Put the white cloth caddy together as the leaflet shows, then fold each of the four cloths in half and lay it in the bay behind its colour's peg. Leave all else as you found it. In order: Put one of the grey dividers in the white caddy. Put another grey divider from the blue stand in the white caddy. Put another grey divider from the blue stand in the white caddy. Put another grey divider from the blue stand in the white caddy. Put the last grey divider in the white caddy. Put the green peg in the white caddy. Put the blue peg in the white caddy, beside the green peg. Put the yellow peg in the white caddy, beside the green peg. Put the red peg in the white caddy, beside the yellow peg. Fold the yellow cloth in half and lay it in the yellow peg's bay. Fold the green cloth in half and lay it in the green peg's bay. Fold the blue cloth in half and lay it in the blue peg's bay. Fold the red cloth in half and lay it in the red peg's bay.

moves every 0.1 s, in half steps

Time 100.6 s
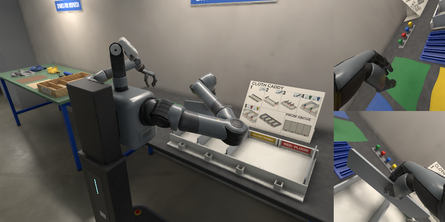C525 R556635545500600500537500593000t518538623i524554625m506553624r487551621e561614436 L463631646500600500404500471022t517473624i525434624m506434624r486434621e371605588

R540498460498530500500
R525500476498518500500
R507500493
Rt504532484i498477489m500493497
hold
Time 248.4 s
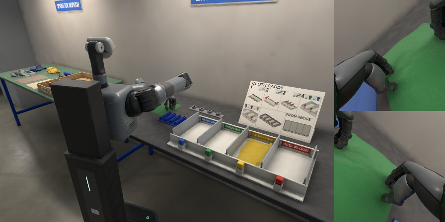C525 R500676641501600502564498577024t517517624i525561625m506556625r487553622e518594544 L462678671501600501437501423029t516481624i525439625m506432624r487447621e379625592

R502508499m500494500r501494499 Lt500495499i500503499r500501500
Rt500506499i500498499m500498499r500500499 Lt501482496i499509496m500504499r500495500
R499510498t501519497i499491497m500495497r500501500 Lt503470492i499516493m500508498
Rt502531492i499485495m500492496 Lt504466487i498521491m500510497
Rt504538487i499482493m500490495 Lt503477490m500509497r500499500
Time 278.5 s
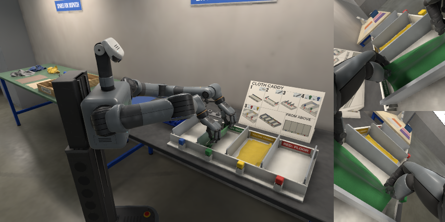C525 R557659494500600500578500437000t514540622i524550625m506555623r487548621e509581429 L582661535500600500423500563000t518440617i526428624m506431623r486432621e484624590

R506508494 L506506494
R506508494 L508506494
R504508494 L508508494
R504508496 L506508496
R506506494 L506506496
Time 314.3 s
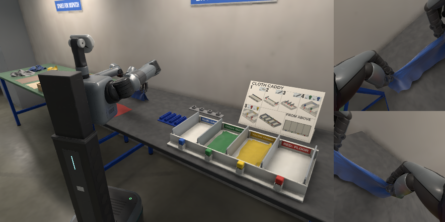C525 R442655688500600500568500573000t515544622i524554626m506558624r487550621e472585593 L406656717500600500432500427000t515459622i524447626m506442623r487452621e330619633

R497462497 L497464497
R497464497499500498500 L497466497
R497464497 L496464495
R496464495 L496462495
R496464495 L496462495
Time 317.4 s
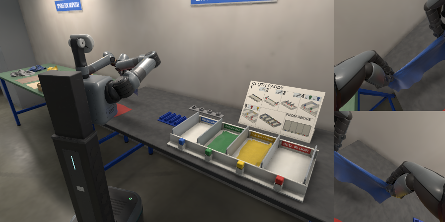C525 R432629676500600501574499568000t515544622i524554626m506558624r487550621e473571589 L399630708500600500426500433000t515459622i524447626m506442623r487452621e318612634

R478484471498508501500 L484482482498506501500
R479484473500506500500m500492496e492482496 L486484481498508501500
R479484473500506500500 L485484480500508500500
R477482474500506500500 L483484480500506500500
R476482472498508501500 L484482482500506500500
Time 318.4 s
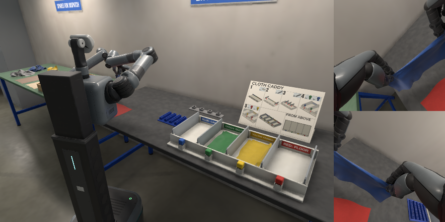C525 R419620661500600500582500558000t514544622i524554626m506558624r487550621e469565588 L390622697499600500418500442000t515459622i524447626m506442623r487452621e309610631

R491492486498504501500 L491492492500504500500
hold
hold
hold
hold
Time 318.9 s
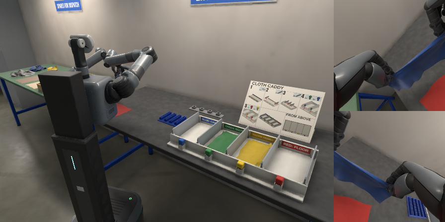C525 R418619660500600500583501556000t514544622i524554626m506558624r487550621e468564588 L389621696499600500417500444000t515459622i524447626m506442623r487452621e307610631

B500500496
B500500489
B500500480
L503500501 B500500472
R506500498 L503500501500500500500 B500500464
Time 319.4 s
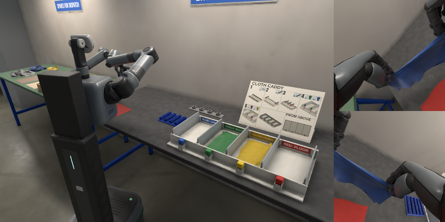C525 R425619657500600499586500552000t514544622i524554626m506558624r487550621e471564584 L398621695500600500414500448000t515459622i524447626m506442623r487452621e313610634

L503500501 B500500457
B500500451
B500500446
L503498501 B500500440
B500500434
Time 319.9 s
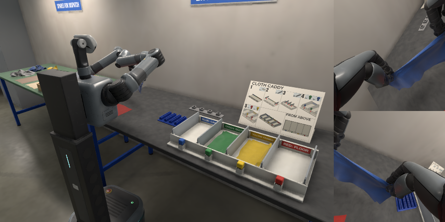C525 R449619646500600499594501534000t514544622i524554626m506558624r487550621e481564564 L431621688500600500406500466000t515459622i524447626m506442623r487452621e335610645

B500500429
R504498495 B500500426
B500500423
L500500500 B500500420
R501500499 B500500419
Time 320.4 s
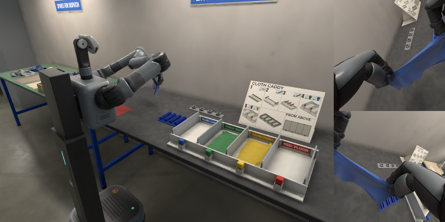C525 R481619620499600500600501506000t514544622i524554626m506558624r487550621e488564533 L475620666500600500400500494000t515459622i524447626m506442623r487452621e371610652

B500500418
B500500417
B500500418
B500500420
B500500422
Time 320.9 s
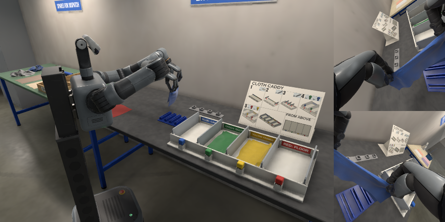C525 R505619584499600500597501475000t514544622i524554626m506558624r487550621e485564499 L513621630500600500403500525000t515459622i524447626m506442623r487452621e410610648

R499500497499500497500 Lt506470485 B500500425
B500500429
R500500500500500500500 B500500434
B500500439
L499500504t506470484 B500500445
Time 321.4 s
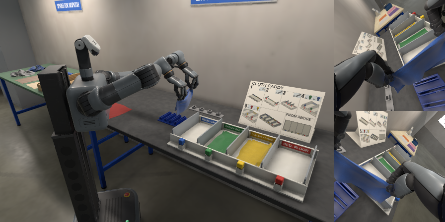C525 R516619549500600500587500450000t514544622i524554626m506558624r487550621e474564472 L536621590500600500413500549000t515459622i524447626m506442623r487452621e441610635

B500500450
B500500457
B500500465
L500500504 B500500473
R498500502 L500500506 B500500480
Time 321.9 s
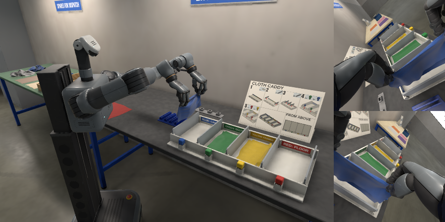C525 R518619527500600500578500438000t514544622i524554626m506558624r487550621e465564458 L544621565500600500422500562000t515459622i524447626m506442623r487452621e457610624

B500500487
R500498502 L502500506
hold
hold
hold
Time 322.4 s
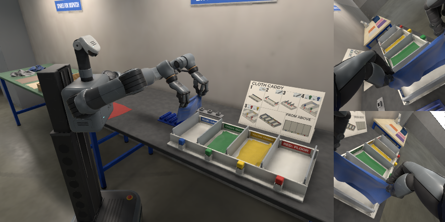C525 R518619524500600500577500436000t514544622i524554626m506558624r487550621e463564456 L545621562500600500423500564000t515459622i524447626m506442623r487452621e459610623

hold
hold
R500500500 L500500500
hold
hold
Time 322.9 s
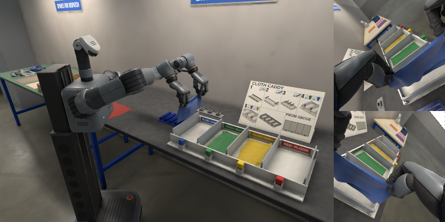C525 R518619525500600500577500436000t514544622i524554626m506558624r487550621e463564457 L544621562500600500423500564000t515459622i524447626m506442623r487452621e459610623

hold
hold
hold
R500504498 L502504500
R502510498 L502510500
R502518498 L502518500
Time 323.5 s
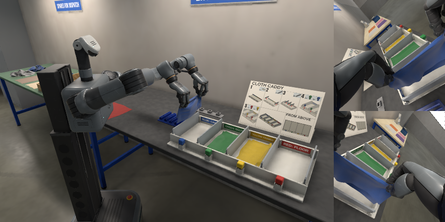C525 R518620524500600500577500436000t514544622i524554626m506558624r487550621e463565457 L544622562500600500423500564000t515459622i524447626m506442623r487452621e459611623

R504522498 L504522498
R504526498500498500500 L504526498
R502528498 L504528498
R502528500 L502528498500498500500
R502528500 L500526500
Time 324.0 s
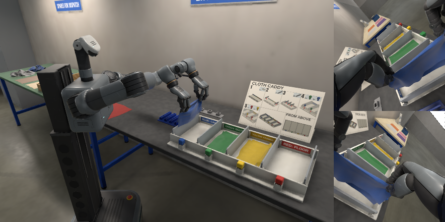C525 R519627524500600499577500436000t514544622i524554626m506558624r487550621e465568457 L545628561500600500423500563000t515459622i524447626m506442623r487452621e458614623

R500528500 L500526502i498525488
R498526502 L498526502
R496526502 L496526504
R494526504 L496526504
R494526504 L494526504
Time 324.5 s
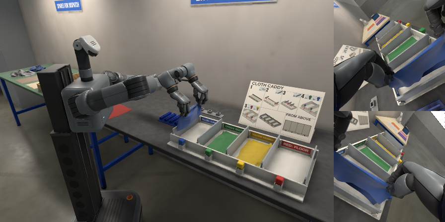C525 R518635525500600499577500436000t514544622i524554626m506558624r487550621e466571457 L545636562500600500423500563000t515459622i524447626m506442623r487452621e456617624

R494526504e502504502 L494526506
R492526504 L494524506
R492524504 L494526504
R492524504 L494524504
R494522504 L494522504
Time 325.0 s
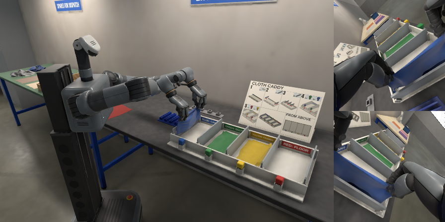C525 R517642526500600499577500436000t514544622i524554626m506558624r487550621e467574459 L543643563500600500423500563000t515459622i524447626m506442623r487452621e453621626

R496518502 L496518504
R496512502 L498512502
R498506500 L498506502
hold
R500500498 L500500500
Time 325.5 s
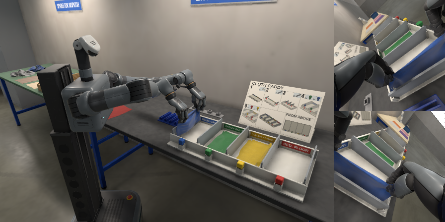C525 R516645527500600499577500436000t514544622i524554626m506558624r487550621e468575459 L542646564500600500423500563000t515459622i524447626m506442623r487452621e452622627

hold
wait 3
R500502500502498500500 L502502500
R500506498 L502504498
R502508496 L504508496
R504508494 L506510496
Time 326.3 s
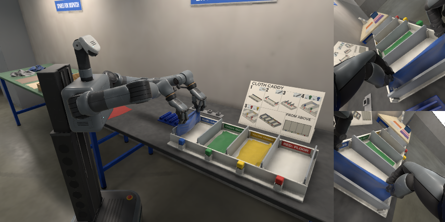C525 R517646526500600500578500437000t514544622i524554626m506558624r487550621e468576458 L543647563500600500423500563000t515459622i524447626m506442623r487452621e453622626

R506510494 L508510496498500500500
R508510494 L510510494
R508512494 L508512494
R506512494 L506512496
R504514496 L504514496
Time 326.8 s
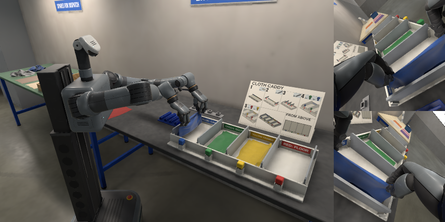C525 R519649524500600500578500437000t514544622i524554626m506558624r487550621e468577458 L545651562500600499423500563000t515459622i524447626m506442623r487452621e454624624

R502514496 L504514496
R502514496 L504514498
R504514496 L504514498
R504514496 L506514496
R504514496 L506514496
